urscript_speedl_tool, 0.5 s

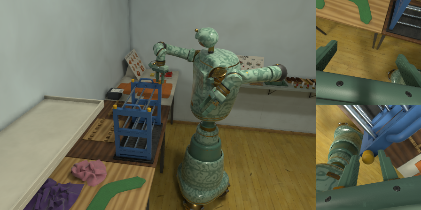R 25 626 1601, 0 100 0, -78 0 62, 36. L 238 563 1057, -63 78 -8, 6 15 99, 110. Base. Camera 1004, 1 46 89, 100 -2 0

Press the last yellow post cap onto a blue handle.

speedl(in_tool([-0.074, -0.009, -0.085, 0.00, 0.00, 0.00]), a=5) # right
rq_move(172) # right
speedl(in_tool([0.000, 0.000, 0.000, 0.00, 0.00, 0.00]), a=5) # left
rq_move(0) # left
set_base([0.000, 0.000, 0.000])
